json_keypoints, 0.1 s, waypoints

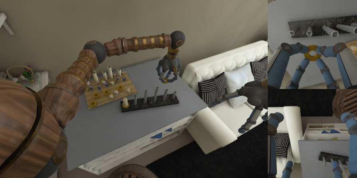R 584 -340 278, 1 -1 -100, 0 100 -1, 195, tips 0 -110 179, 109 0 179, 0 109 179, -109 0 179. L 739 48 209, -1 1 -100, -95 31 1, 34, tips 0 27 177, 29 1 178, 0 -27 177, -28 1 177. Base. Head 22 50. Camera 109 27 806, 59 24 -77, 37 -93 0
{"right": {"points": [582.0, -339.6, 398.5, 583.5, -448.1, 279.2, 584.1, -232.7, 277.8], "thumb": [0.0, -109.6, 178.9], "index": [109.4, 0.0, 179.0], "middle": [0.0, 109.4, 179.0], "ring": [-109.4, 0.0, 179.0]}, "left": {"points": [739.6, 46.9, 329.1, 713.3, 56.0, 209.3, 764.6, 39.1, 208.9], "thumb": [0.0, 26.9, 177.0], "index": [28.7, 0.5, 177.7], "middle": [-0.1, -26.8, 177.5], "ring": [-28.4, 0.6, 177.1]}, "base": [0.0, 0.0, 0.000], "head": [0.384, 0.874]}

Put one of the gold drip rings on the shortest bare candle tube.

{"right": {"points": [582.3, -338.9, 398.5, 583.4, -447.1, 278.9, 583.8, -231.7, 278.0]}, "left": {"points": [739.3, -3.8, 332.2, 720.4, 0.9, 212.3, 757.4, -8.9, 212.2], "thumb": [0.0, 19.8, 173.2], "index": [14.8, 0.5, 171.4], "middle": [-0.1, -13.9, 171.3], "ring": [-16.5, -0.4, 171.2]}, "base": [0.0, 0.2, 0.000], "head": [0.381, 0.875]}
